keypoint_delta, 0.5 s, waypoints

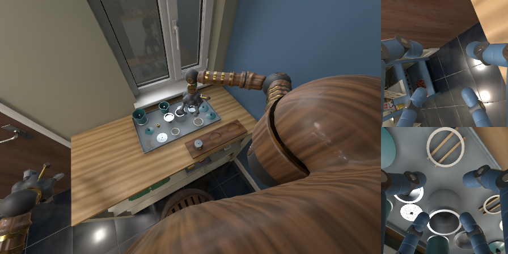R 11 723 627, 0 100 -1, -87 0 -49, 78, tips 0 -49 179, 49 0 179, 0 49 179, -48 0 179. L -759 704 113, -63 70 32, 67 29 68, 90, tips 0 55 179, 54 0 179, 0 -55 179, -54 0 179. Base. Head -29 57. Camera 858, 0 84 55, 100 0 0

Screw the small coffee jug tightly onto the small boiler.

R466516686455501538544500465t500500500i500500500m500500500r500500500 L500500500502502503496499497i500500500m500500500r500500500 B500500500
